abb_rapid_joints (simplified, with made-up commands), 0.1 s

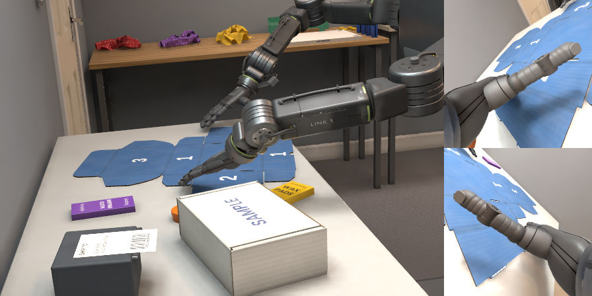R joints 97 53 -120 103 53 -31 59, 572 -203 796, 6 11 -99, 95 29 9, 81, tips 102 1 26, 22 122 80, 4 129 86, -15 122 82, -32 104 71. L joints 73 42 -80 52 111 -49 -41, 670 282 796, 1 -12 -99, -78 63 -9, 81, tips 103 -2 27, 23 -121 81, 4 -129 85, -15 -122 82, -32 -103 71. Torso joints 615. Base. Camera 808 1506 1270, -11 -95 -29, -99 14 -7
T_ROB_R: MoveAbsJ [97.3,53.3,-120.4,103.1,53.0,-30.7,59.0], v10, fine, tool0;
T_ROB_R: g_MoveTo 80.6;
T_ROB_R: Set_thumb [102.2,0.9,26.1];
T_ROB_R: Set_index [22.2,121.6,80.5];
T_ROB_R: Set_middle [3.7,129.0,85.8];
T_ROB_R: Set_ring [-15.0,121.9,82.0];
T_ROB_R: Set_little [-31.9,103.8,71.1];
T_ROB_L: MoveAbsJ [73.4,42.0,-79.6,52.3,111.1,-49.3,-41.0], v10, fine, tool0;
T_ROB_L: g_MoveTo 80.6;
T_ROB_L: Set_thumb [102.9,-2.4,27.2];
T_ROB_L: Set_index [22.5,-121.1,81.0];
T_ROB_L: Set_middle [3.7,-128.8,85.5];
T_ROB_L: Set_ring [-14.7,-121.8,82.0];
T_ROB_L: Set_little [-32.4,-103.2,70.8];
Set_torso [615.1];
Set_base [0.0,0.0,0.0];

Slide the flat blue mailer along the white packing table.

T_ROB_R: MoveAbsJ [97.0,53.2,-120.3,102.9,52.7,-30.6,59.1], v20, fine, tool0;
T_ROB_R: Set_thumb [102.9,0.1,26.0];
T_ROB_R: Set_index [22.2,121.7,80.5];
T_ROB_R: Set_middle [3.8,129.2,85.7];
T_ROB_R: Set_ring [-15.0,122.1,82.2];
T_ROB_L: MoveAbsJ [73.2,41.8,-79.5,51.9,111.2,-49.2,-41.3], v20, fine, tool0;
T_ROB_L: Set_thumb [102.8,-0.6,26.2];
T_ROB_L: Set_index [22.6,-121.5,80.3];
T_ROB_L: Set_middle [3.9,-128.4,85.4];
T_ROB_L: Set_ring [-14.6,-121.8,81.9];
